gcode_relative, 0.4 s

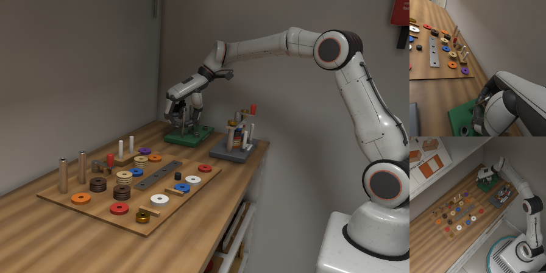R 720 -101 915, 0 0 -100, 71 71 0, 0, tips 24 51 154, 26 76 156, 9 62 104, -14 58 93, -30 56 84. Base. Camera 168 930 1276, 39 -87 -31, -90 -43 9

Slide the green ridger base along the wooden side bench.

G91 G1 X-1.6 Y10.9 Z0.1
M100 (thumb) 1.4 8.9 -3.8
M100 (index) 1.7 -7.6 -3.5
M100 (middle) 0.2 0.2 -5.6
M100 (ring) -0.9 -0.1 -5.2
M100 (little) 0.7 1.0 -3.9
M100 (base) 0.2 -0.4 -0.1
